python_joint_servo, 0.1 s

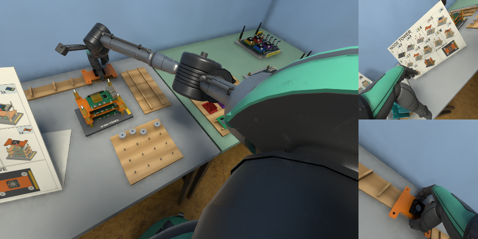R joints 69 27 -55 51 35 -57 37, 727 -276 27, 3 -1 -100, 97 -24 3, 53, tips 15 13 124, 24 81 125, 7 81 125, -9 40 61, -21 40 55. L joints 59 116 -50 127 116 -48 -17, 383 372 213, 0 0 -100, -88 48 0, 96, tips 15 12 123, 21 -106 124, 4 -106 125, -13 -107 122, -28 -104 102. Torso joints 237. Base. Head -46 46. Camera 112 -58 482, 38 -50 -78, -71 -70 10
right.servo_j([1.205, 0.474, -0.962, 0.894, 0.614, -0.987, 0.652])
right.gripper.move(0.053)
right.move_thumb(0.015, 0.013, 0.124)
right.move_index(0.024, 0.081, 0.125)
right.move_middle(0.007, 0.081, 0.125)
right.move_ring(-0.009, 0.040, 0.061)
right.move_little(-0.021, 0.040, 0.055)
left.servo_j([1.031, 2.023, -0.878, 2.208, 2.017, -0.841, -0.304])
left.gripper.move(0.096)
left.move_thumb(0.015, 0.012, 0.123)
left.move_index(0.021, -0.106, 0.124)
left.move_middle(0.004, -0.106, 0.125)
left.move_ring(-0.013, -0.107, 0.122)
left.move_little(-0.028, -0.104, 0.102)
torso.move(0.237)
base.move(0.000, 0.000, 0.000)
head.move(-0.799, 0.804)

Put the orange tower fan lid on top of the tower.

right.gripper.move(0.038)
right.move_thumb(0.015, 0.022, 0.123)
right.move_index(0.024, 0.076, 0.125)
right.move_middle(0.007, 0.076, 0.125)
right.move_ring(-0.010, 0.041, 0.057)
right.move_little(-0.021, 0.041, 0.053)
